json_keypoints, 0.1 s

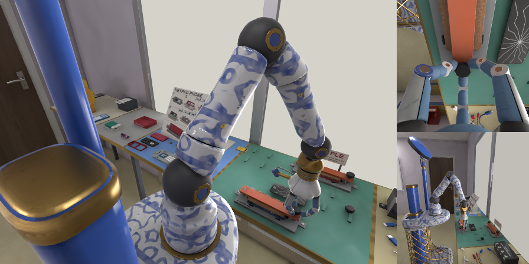R 360 -214 56, 0 0 -100, 83 -56 0, 22, tips 0 -19 146, 18 8 146, -16 9 146. Base. Camera -211 -231 623, 71 51 -48, 57 -82 -3
{"arm": {"points": [360.9, -213.9, 176.1, 342.7, -202.1, 56.2, 377.8, -225.8, 56.1], "thumb": [0.0, -18.9, 145.9], "index": [18.1, 7.6, 146.1], "middle": [-16.3, 9.5, 146.1]}, "base": [0.0, 0.0, 0.000]}

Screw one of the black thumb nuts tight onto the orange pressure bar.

{"arm": {"points": [362.1, -213.5, 177.9, 352.9, -196.4, 57.8, 372.2, -231.3, 58.0], "thumb": [0.0, 10.3, 127.6], "index": [-19.2, -10.2, 116.4], "middle": [18.3, -11.0, 117.9]}}
